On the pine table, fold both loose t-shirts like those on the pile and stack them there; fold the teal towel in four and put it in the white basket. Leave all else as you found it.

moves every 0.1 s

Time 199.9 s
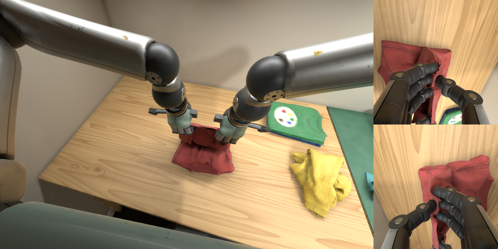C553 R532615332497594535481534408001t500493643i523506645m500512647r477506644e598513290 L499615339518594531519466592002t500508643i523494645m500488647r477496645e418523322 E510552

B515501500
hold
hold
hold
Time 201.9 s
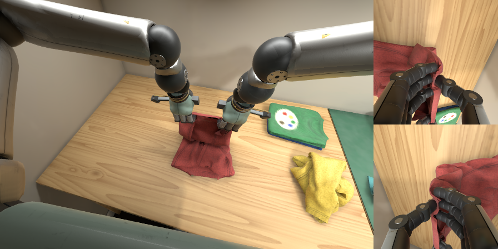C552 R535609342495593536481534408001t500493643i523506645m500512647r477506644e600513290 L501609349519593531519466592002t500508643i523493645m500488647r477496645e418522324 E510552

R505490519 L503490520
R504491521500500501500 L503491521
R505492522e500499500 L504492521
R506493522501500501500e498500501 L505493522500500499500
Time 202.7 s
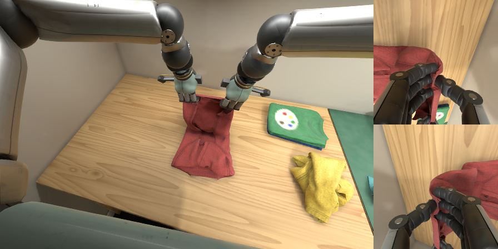C552 R539606363494592538481537409001t500493643i523506645m500512647r477506644e599515292 L506606370521592533519463591002t500508643i523494645m500488647r477496645e421523325 E510552

R506507526504500499500r500499500 L505507526504500499500
R506508526504500499500 L505508526504500499500
R505511527504500499500 L505511526504499499500
R505512527504500499500t500505498 L506511527504500499500
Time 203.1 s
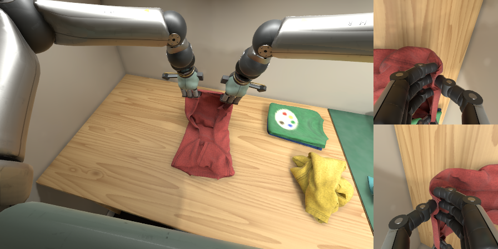C552 R542611376495590543481542411001t500493643i523506645m500512647r477505645e596519295 L508611383522590538518458589002t500508643i523494645m500488647r477496645e425526327 E510552

R505512526504500499500 L506512526504500499500
R506513525505500500500 L505513525504500499500
R505513524504500500500m500493498e491512508 L504514523504500499500
R505513522504500499500 L505513523504500500500
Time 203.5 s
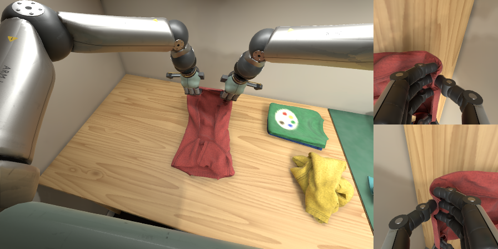C553 R544617387496588548482546413001t500493643i523506645m500512647r477505645e593524299 L510617394523588542518453587002t500508643i523494645m500488647r477496645e430531329 E510552

R504514521 L504513522503500500500
R504514520503500500500 L504514520503500499500
R504516520503500500500t500506498 L504516519503500499500
R504516518503500499500 L504516518503500499500
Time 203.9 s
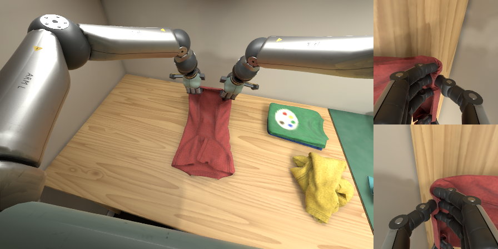C553 R546624397497586551482550415001t500493643i523506645m500512647r477505645e589531302 L513624403524586546518450585002t500508644i523494645m500488647r477496645e436537331 E510552

R503516516503500499500i500499499 L503516516503500499500
R503516515503500500500r500499500 L503516515
R503516514502500500500t500506497 L503515514502500500500
R503515512502500500500i500499500 L503516512502500500500
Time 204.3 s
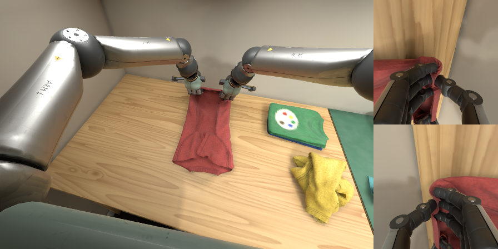C553 R548632404497584554482552417001t500494644i523505645m500512647r477505645e585538305 L514631411524584548518448583002t500508644i523494645m500488647r477496645e441543331 E510552

R502516510502500500500 L502516510502500499500
R502516509e491522505 L502516509502500499500
R502517509501500499500m500492497e490523504 L501516509
R502515508r500499500e490521504 L502515508
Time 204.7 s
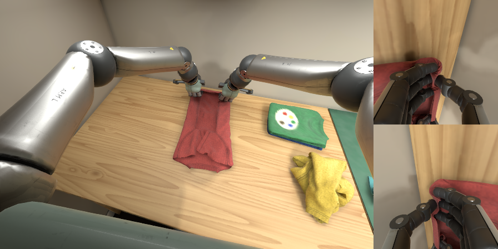C553 R549639408498584555483554417001t500494644i523505645m500512647r477505645e582545307 L515639415525583549517446582002t500508644i523494645m500488647r477496645e445549332 E510552

R501508504501500500500e492513502 L501509504501500500500
Ri500499500
hold
R500500499
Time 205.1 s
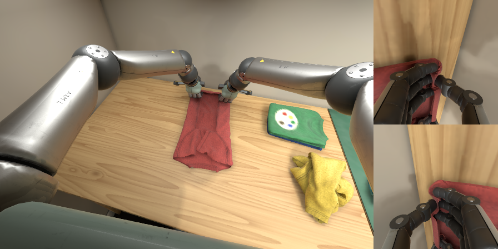C552 R549641409498583555483554418001t500493644i523505645m500512647r477504645e581548307 L515641416525583550517445582002t500508644i523494645m500488647r477496645e447552332 E510552

hold
R500500499
hold
R500497500 L500498499
R501495501 L501495501
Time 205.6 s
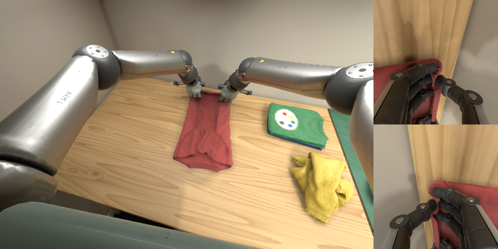C553 R549641409497583555483554418001t500493644i523505645m500512647r477504645e581548307 L515641416525583550517445582002t500508644i523494645m500488647r477496645e447552332 E510552

R501493502 L501493502
R501492503 L501492502
R500491503 L501491502
R500491502 L500491503
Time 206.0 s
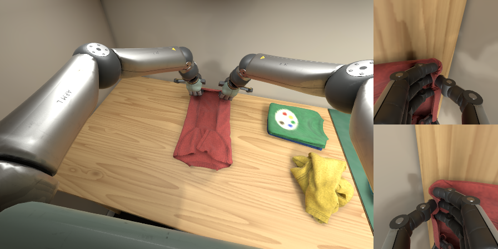C553 R550638411497583555483554418001t500493644i523505645m500512647r477504645e580547307 L516638418525583550517445582002t500508644i523494645m500488647r477496645e448550331 E510552

R500493501t500505498m500493498 L500493502t500495498i500501500
R500497499t500501500i500502501m500495499r500502501 L500497499t500498500i500499501m500505499r500498501
R500500498t500495500i500506501m500499499r500506501 L500500498t500504501i500495501m500501499r500494501
Rt500493501i500507501m500500499r500508501 L499501497t500506501i500495501m500500499r500493501
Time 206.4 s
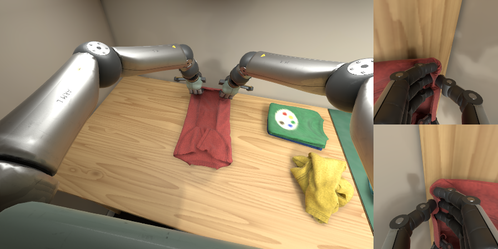C553 R550637411497583556483554418002t500492644i523507646m500511647r477506645e580546307 L516637418525583550517445582003t500509644i523492646m500488647r477494646e448550331 E510552

R500500498i500505501r500506501 Lt500506501i500495501m500499499r500494501
R500500497t500493501i500505501m500503500r500505501 L499500498t500507501i500496501m500497500r500495501
R500500497t500496500 L499500498t500504500m500498500
R500500497t500496500i500505500m500504500r500504500 L499500497t500504500i500496500m500497500r500496500
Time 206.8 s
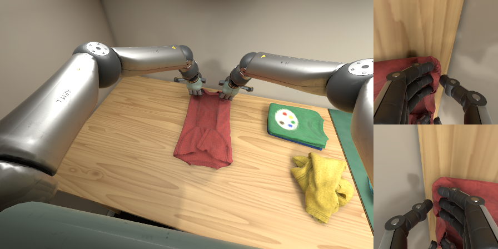C553 R550637411497583556483554418010t500485645i523513647m500513647r477513646e580546307 L516637418525583550517445582012t500516645i523487647m500486647r477487646e448550331 E510552

R500500498i500503500r500503500 L500500498t500502500i500497500r500497500
R500501500t500497500i500503500m500503500r500504500 L500500500t500502500i500497500m500497500r500496500
R500502502i500502500 L500502501
R500503503 L501503503
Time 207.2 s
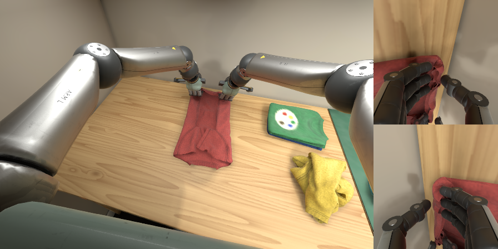C553 R550638411497583556483554418016t500482645i523516647m500516647r477516646e580547308 L516638418525583550517445582016t500518645i523484647m500484647r477484647e448551331 E510552

R500502503 L501502503i500499500
R500501501
R500491496 L499492495
R499477488 L498477489
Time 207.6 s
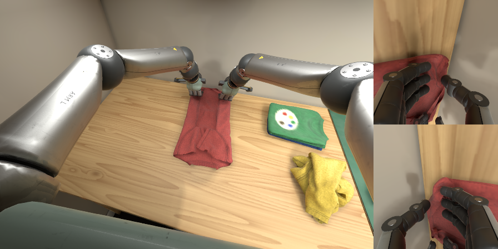C553 R550638412497583555483554418018t500482645i523517646m500517647r477517647e579547307 L516638419525583550517446582017t500518645i523483647m500483647r477483647e449551331 E510552

R498465480t500497500i500504500m500503500r500503500 L497465481t500503500i500497500m500497500r500497500e483473500
R497461471 L496460471t500504500
R497468473i500503500 L496468473t500503500
R498485486 L498485487
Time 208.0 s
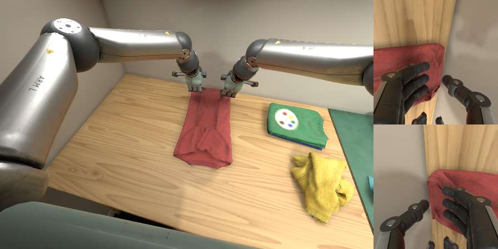C552 R549623402498583556483555418022t500479645i523520647m500519647r477520647e589535304 L515623409525583551517445582023t500521645i523481647m500481647r477480647e439538331 E510552

hold
hold
R500499500500499500500 L500500499
hold
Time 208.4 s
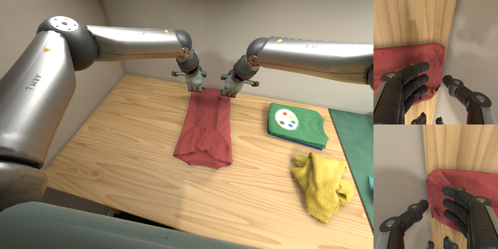C553 R548623402497583555483554418023t500479645i523520647m500520647r477520647e590535303 L514623409525583550517446582023t500521645i523480647m500480647r477480647e439538331 E510552

hold
R500499498
hold
L499500500
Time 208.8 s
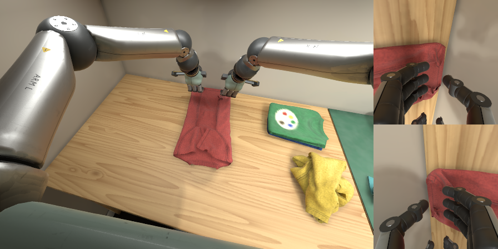C552 R548622402497583556483555418023t500479645i523520647m500520647r477520647e590535303 L515622409525583550517445582023t500521645i523480647m500480647r477480647e439538331 E510552

hold
hold
hold
R499498486497501500500t500499500m500501500 L496497486497500501500t500501500i500499500m500499500
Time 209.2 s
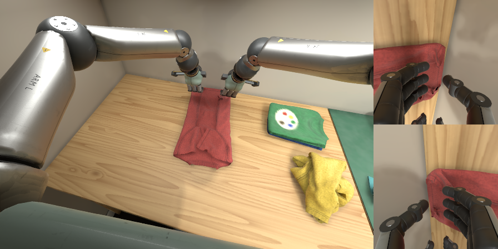C553 R548622402497583556483555418023t500479645i523520647m500520647r477520647e590535303 L514622409525583550517445582023t500521645i523480647m500480647r477480647e439538331 E510552

R499497473495501501500t500498500i500501500m500502500r500501500e506491496 L492496474494499502500r500499500
R499495467494500501500 L489495468494499502500t500502500i500498500m500498500
R499496464493500501500i500502500r500502500 L489496466493500502500t500501500i500499500m500499500
R498497462492500501500t500499500m500501500 L488496464492500502500t500502500i500498500m500498500r500499500
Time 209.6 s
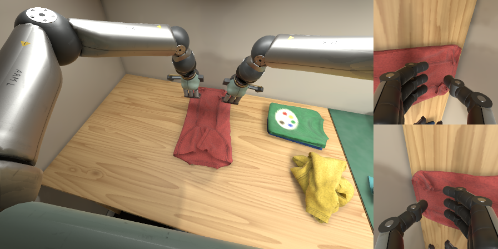C552 R548621386496588547482546413027t500477645i523521647m500521647r477521647e595530300 L509621394522589541518455588026t500523645i523479647m500479647r477479647e432534330 E510552

R497496460491500501500t500498500i500502500m500501500r500502500 L488496463492500502500t500501500i500499500m500499500r500499500
R498496457490500501500m500501500 L487496460491500502500t500502500i500498500m500498500r500498500e489491497
R498496455490501501500m500502500 L486495457490499503500t500501500i500499500m500499500r500499500
R497495454490501501500t500498500i500501500r500501500 L486494456490499503500t500502500i500498500m500498500r500498500
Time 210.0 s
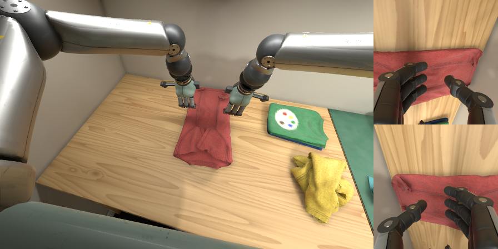C552 R546620367495594534480533408030t500476645i523523647m500523647r477523647e601527296 L503620376518594529519468593029t500524645i523477647m500477647r477478647e426530328 E510552

R497496455490500501500i500502500m500502500r500502500 L487496457490500503500t500501500i500499500m500499500r500499500
R497496457490500501500e508492492 L487496459491500502500t500502500i500498500m500498500r500498500
R498497459491500501500t500499500 L488496461491500502500t500501500i500499500m500499500r500499500
R498497461491500501500t500498500i500501500m500501500r500501500 L488496463491500503500t500502500i500498500m500498500r500498500
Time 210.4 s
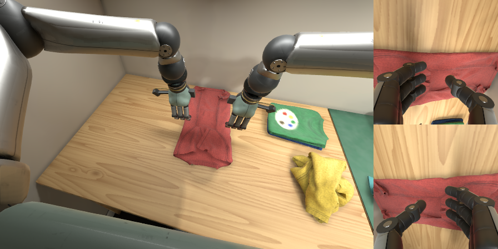C552 R545618349493597522480520404033t500474645i523524647m500524647r477525647e606524292 L498618358515598516520481596033t500526645i523476647m500476647r477476647e419528327 E510552

R498497464492500501500i500501500m500502500r500501500 L489497466492500503500t500501500i500499500m500499500r500499500e494495497
R499497467492500501500i500501500r500501500 L490497468493500502500t500502500i500499500m500499500r500498500e493496497
R498497471493500501500i500501500r500501500 L491497472494500501500e494497497
R498498482 L495498483496500501500e498499499
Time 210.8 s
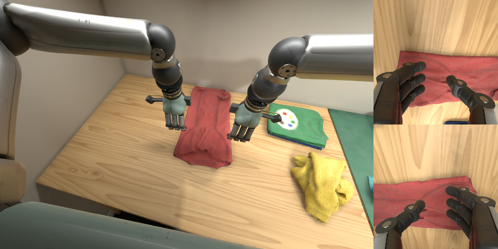C552 R544617336492599512480510403036t500473645i523525647m500526647r477525647e609523289 L493617347512599508520490597035t500527645i523475647m500475647r477474647e415526325 E510552

L498499494
R500499499499500500500
hold
hold
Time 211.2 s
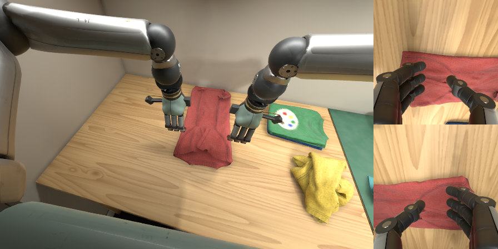C552 R544617335492599511480509402036t500473645i523526647m500526647r477526647e609522288 L493617345512599506520491598036t500528645i523475647m500475647r477474647e415526325 E510552

R495506492502499499500m500499500 L503505490502500501500t500499500r500501500
R489513485505497497500t500501500i500499500m500498500r500499500 L506513481505500501500i500501500m500501500
R486518481506496496500t500503499i500498499m500498499r500498499 L507518476507501502500
R484519480506496495500t500501500i500498500m500498500r500498500 L507519474508501502500t500498500i500502500m500502500r500502500
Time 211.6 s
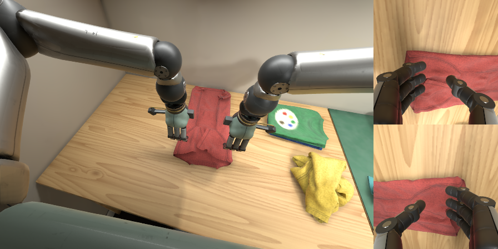C552 R540623329496598517484516403033t500474645i523525646m500524646r477525646e606524291 L495623338509599514521484596034t500527645i523475647m500475647r477475647e419528327 E510552

R484519480507496495500t500502500 L508520474508501502500
R484520479507496496500t500505499i500498500m500497500r500498500 L508520473508501502500r500502500
R485518480506496496500t500500501i500499500m500499500r500499500e477506515 L508518475507500502500e532499506
R488515483505496496500t500503499i500498499m500498499r500498499e477504514 L507515479506500501500t500499500e532492503
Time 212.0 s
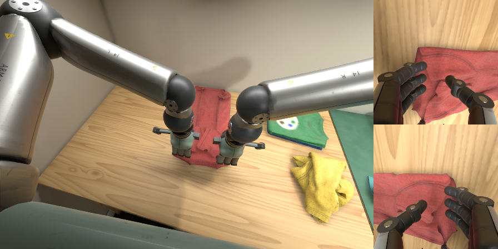C552 R534631322501597525491525404029t500476644i523523647m500523647r477523647e597527298 L498631328507597523522476594032t500526645i523476647m500476647r477477647e430530329 E510552

R493508490t500499500i500499500m500501500r500499500 L504508488e519495501
Ri500500501 L501501496
Ri500501500m500501500 L500499499500500500500
hold
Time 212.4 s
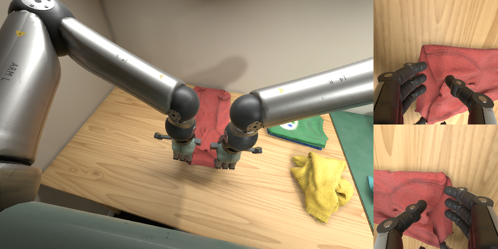C552 R532634319502596527493527404030t500475644i523523646m500523646r477522646e594528300 L499633325507596526522473594031t500525645i523477647m500476647r477477647e435529329 E510552

hold
Rr500501500
hold
R500500500
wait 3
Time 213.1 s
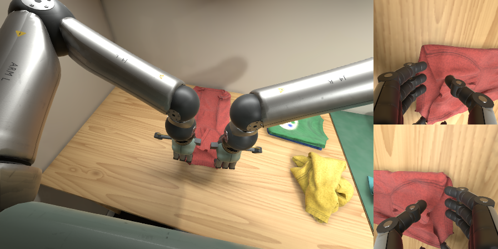C552 R532634320502596527493527404030t500475644i523523646m500523646r477523647e594528300 L499633325507596526522473594031t500525645i523477647m500476647r477477647e435529329 E510552

R500504499 L499505499
R500508500501500500500 L499510500
R500511501 L499511501
R500511501 L499511501
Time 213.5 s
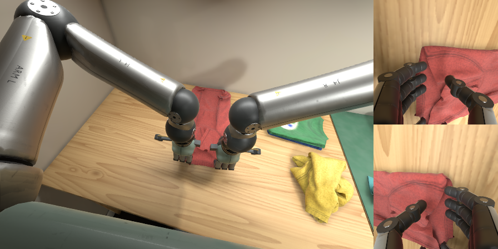C552 R532637320502596528493528404030t500475644i523523646m500523646r477523647e593531301 L499637326507596526522473594031t500525645i523477647m500476647r477477647e436531330 E510552

R500510500 L498512501501501501500
R500509499 L498510500
R500506500 L499506499
hold
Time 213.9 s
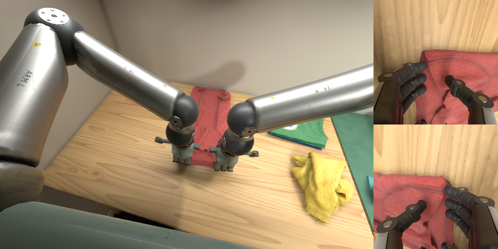C552 R532641321502596528493528404030t500475644i523523646m500523646r477523647e593534302 L498641326506596527523472593031t500525645i523477647m500476647r477477647e436535331 E510552

hold
hold
R500499499500499500500i500501500m500501500 L501499500500499499500t500497499i500502499m500502499r500501499
R499499500501499500500t500503500i500499500m500499500r500498500 L502498501501499499500t500494498i500503499m500503499r500503499
Rt500500501r500499500 L501499501502500499500t500497500i500504500m500504500r500503500
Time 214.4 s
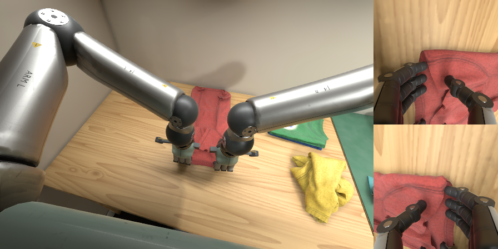C552 R532641321502596529494529404030t500476644i523524646m500523646r477523647e593534302 L499641327507596527522472593028t500523645i523478646m500478646r477478646e436535331 E510552

R500500500501500500500t500503500i500496500m500496500r500495500 L501499501t500498499i500501500m500501500r500501500
R500500500502500499500t500504500i500496500m500496500 L500500501501500500500t500500501
R500499501t500505500i500496500m500496500r500495500 L500500501502500500500t500497500i500503500m500503500r500503500
R500499501502500500500i500496500m500496500 L500500500502500499500t500499500i500501500m500501500r500501500
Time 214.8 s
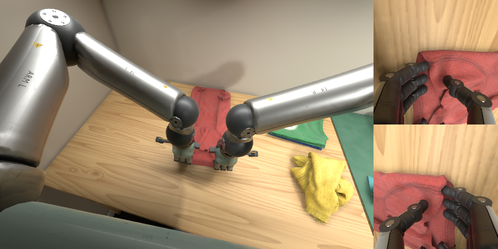C552 R532641321502595530494530405023t500479645i523520646m500519646r477519647e592534302 L499641327507595530522469593024t500521645i523480646m500479646r477480646e437535331 E510552

Rt500501500i500500501m500499500r500499500 L500499500t500496499i500503500m500503500r500502500
R500500500502500500500t500504499i500498500m500498500r500497500 L500499500502500500500t500498500
Rt500502500i500498500m500498500 L500500501502500500500t500496500i500505500m500505500r500504500
R500500500502500500500t500504500i500495500m500496500r500496500 L501500500502500500500r500504500
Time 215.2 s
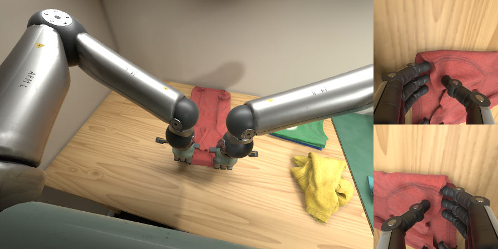C552 R532641322502594533494533406017t500482644i523518647m500517646r477516647e592534302 L499641328508594532522467592018t500518644i523483646m500483646r477482646e437535331 E510552

R500500501t500504500i500495500m500496500r500496500 L500500501t500496500i500505500m500504500r500504500
R500500501501500500500i500495500m500496500 L500500500501500499500t500496500i500504500m500504500r500504500
R500500501502500500500t500501500i500499500m500499500r500499500 L500500501502500499500i500505500m500505500r500504500
Rt500505498i500498499m500498499r500497499 Lt500496500r500504500
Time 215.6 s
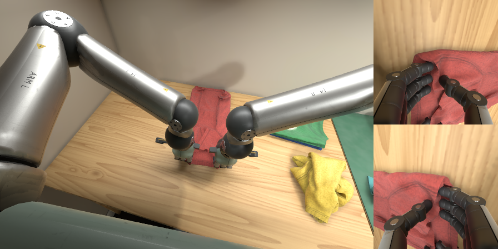C552 R532642323502594534494535406010t500485644i523513647m500513646r477512647e592535302 L499642328509594533522465591010t500514644i523487647m500487646r477486646e437536331 E510552

R500500500502500500500t500502500i500497500m500498500r500497500 L501499500502500500500t500496500i500504500m500505500r500504500
R500500502t500503500i500495500m500496500r500495500 L501499501i500505500m500505500r500504500
R500499502501500500500t500502501 L500499502501500500500t500496500i500505500m500505500r500504500
R500499501501500500500t500503501i500495500m500496500r500495500 Lt500496500i500505500m500505500r500504500
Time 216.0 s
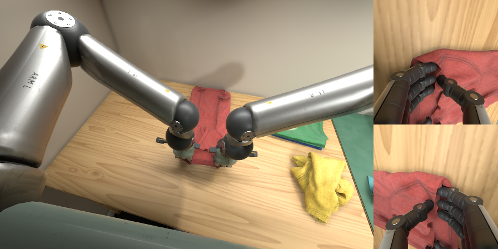C552 R532642324502593537494537407005t500488644i523510647m500511646r477509647e592535302 L500642329509593536522463590001t500511644i523492647m500492647r477490646e438536331 E510552

Rt500503501i500495500m500496500r500495500 L500500500i500505500m500505500r500505500
Rt500504500i500495500m500496500r500495500 Lt500495500i500505500m500506500r500505500
Rt500505500i500495500m500496500r500495500 Lt500495500i500505500m500507499r500505500
Rt500506500i500495500m500495500r500495500 Lt500494499r500505500
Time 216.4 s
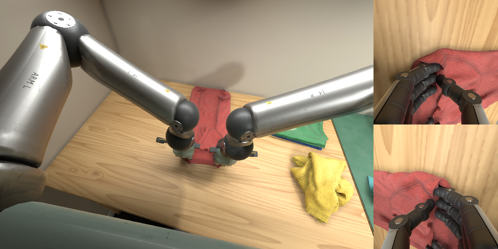C552 R532642324502593537494537407000t500490645i523504647m500508647r477503647e592535302 L500642330509593536522463590000t500509646i523498647m500494649r477496647e438536331 E510552

Ri500496500m500494500 Lt500497499i500501500m500506498r500501500
Rt500503499i500499500m500497499r500499500 Lt500493497i500503499m500509497r500502499
Rt500508497i500497499m500494498r500497499 Lt500489495i500505497m500511495r500503498
Rt500512494i500495498m500491496r500496498 Lt500488494i500506497m500512495r500504498
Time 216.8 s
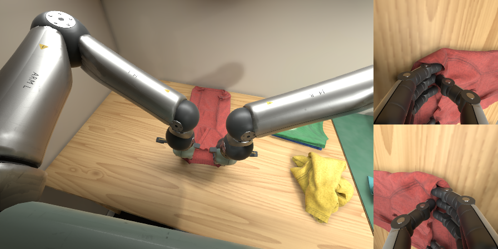C552 R532642324502593537494537407000t500491647i523502647m500509648r477500647e592535302 L500642330509593536522463590000t500506645i523501646m500496649r477499646e438536331 E510552

Rt500514493i500494497m500490496r500495497 Li500504498
Rr500496498
Rt500513494
hold
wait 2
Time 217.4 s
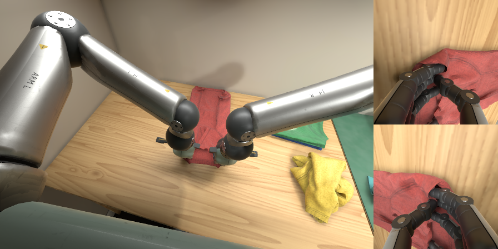C552 R532642324502593537494537407000t500494645i523497645m500510649r477495644e592535302 L500642330509593536522463590000t500505644i523505644m500493649r477502645e438536331 E510552

R499498496 L499498496
R499497493 L499496493
R498496490 L499495490501500500500
R498495489 L499495489
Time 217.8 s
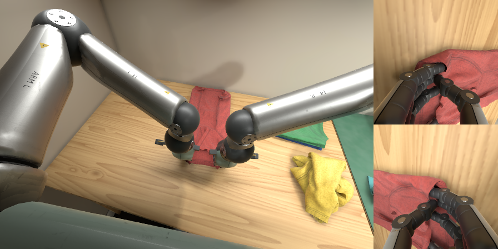C552 R532641321502593537494537407000t500494645i523497645m500510649r477495644e592534302 L499640327509593536522463590000t500505644i523505644m500493649r477502645e439535331 E510552

R499495489 L499496489e503495500
R499496489 L498496489e502495500
R498496490 L499496490500500500500e502497500
R498496491 L499496491e504497499
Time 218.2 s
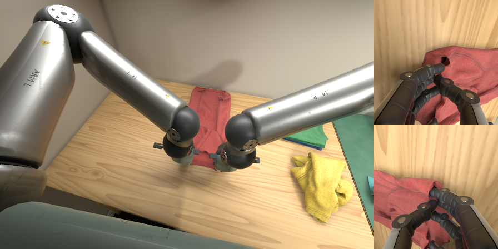C552 R531639317502593537494537407000t500494645i523497645m500510649r477495644e590533303 L499639323509593536522463590000t500505644i523505644m500493649r477502645e441533331 E510552

L499498494t500501500i500491502m500503497r500494502
hold
hold
Lt500497500i500497501m500505498r500499501
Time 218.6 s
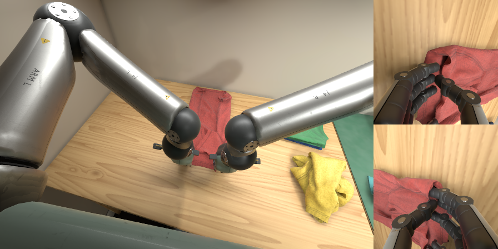C552 R531638316502593537494537407000t500494645i523497645m500510649r477495644e590532303 L498639322509593536522463590000t500506645i523497646m500492648r477497647e442532330 E510552

L500499499t500496499i500501500m500505498r500501500
Li500501500
Lt500498500i500500499m500505498r500500499
Lt500499499i500499500m500504498r500499500
Lr500499500
hold
Li500501500
Lt500498499m500505498r500501500
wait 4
Lm500504498
hold
L500498500499500500500t500499499i500499500r500499500
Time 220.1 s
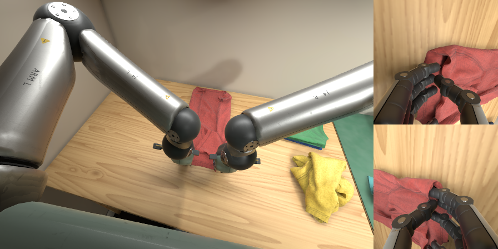C552 R531638316502593537494537407000t500494645i523497645m500510649r477495644e590532303 L499638322509593536522463590000t500506644i523498646m500492648r477498646e442532330 E510552

L500495504494500501500t500503500i500496501m500501499r500496501
L501492508490500502500r500496500
L500491510489500503500t500507501i500493501m500497499r500493501
L500493510489500503500t500503500i500497500m500499499r500497500
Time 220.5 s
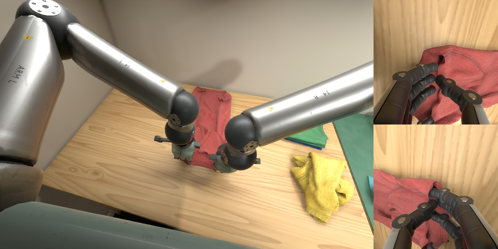C552 R531638316502593537494537407000t500494645i523497645m500510649r477495644e590532303 L499636325506597525523474594000t500509644i523494647m500492647r477494646e436531330 E510552

L500497511490500502500t500505500i500494500m500496499r500494500
L501501511492500502500t500507500i500493500m500494500r500493500
L500504506493500502500t500509500i500490500m500491500r500490500
L500505501495500501500t500511500i500489500m500489500r500489500
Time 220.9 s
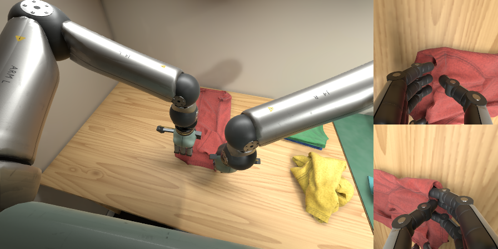C552 R531638316502593537494537407000t500494645i523497645m500510649r477495644e590532303 L499636329503599512524488596012t500516645i523486647m500486647r477486647e433532330 E510552

L500507499t500511500i500489500m500489500r500489500
L500508499i500492500r500492500
L500507499
L500506499
